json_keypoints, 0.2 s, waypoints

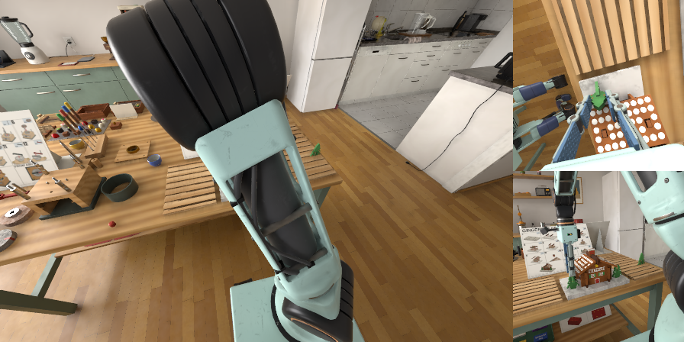R 463 140 909, 1 1 -100, 100 6 1, 33. Base. Camera -1 118 1386, 68 -15 -72, -21 -98 0
{"arm": {"points": [462.1, 139.7, 1029.0, 436.5, 138.7, 908.8, 489.3, 142.1, 909.2]}, "base": [0.0, 0.0, 0.000]}

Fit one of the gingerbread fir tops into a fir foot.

{"arm": {"points": [462.0, 139.7, 1027.6, 452.9, 139.8, 907.5, 472.9, 141.1, 907.7]}}
